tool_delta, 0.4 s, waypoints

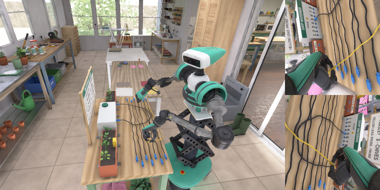R -12 755 1229, -32 79 52, -55 30 -78, 0, tips 17 35 107, 20 56 108, 7 45 63, -10 43 56, -22 42 51. L 60 763 725, -12 79 -60, 75 -33 -57, 0, tips 18 -35 106, 19 -55 108, 7 -45 62, -10 -43 56, -22 -41 51. Base. Camera 864, 1 49 87, 100 -3 0

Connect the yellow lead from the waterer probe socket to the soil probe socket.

R496625458455496467499t502516490i502485490m500500500r500500500l501500500 L450441512546494532501t502486493i503514491m500500501r500500500l500500500 B500500500
